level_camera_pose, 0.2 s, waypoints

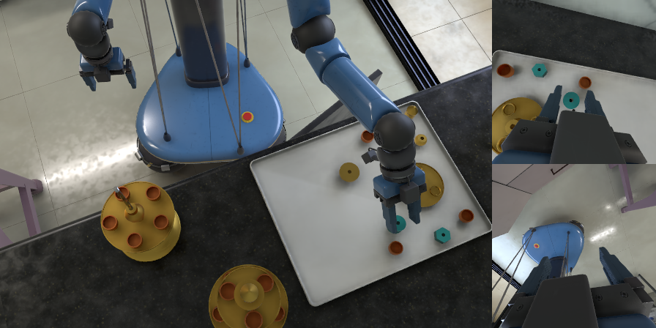R -344 1062 646, 0 100 0, -100 0 -8, 94. L 343 998 261, 24 77 -60, -93 0 -38, 46. Base. Camera 1062, 0 93 37, 100 0 0
R414766411500600500400500492094 L586749315524577440407500462046 B500500500

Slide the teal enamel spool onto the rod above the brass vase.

L586750315524577440407500462046
